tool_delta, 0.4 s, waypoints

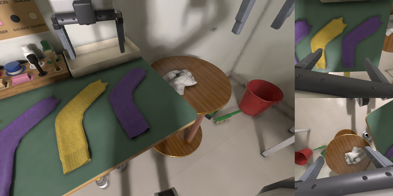R 277 144 373, 0 100 0, -97 0 -26, 110. L -125 186 329, 0 100 0, 97 0 26, 110. Base. Head -15 48. Camera 1148, 0 74 67, 100 0 0

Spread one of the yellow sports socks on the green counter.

R500500500500500500500 L499500500 B500500648
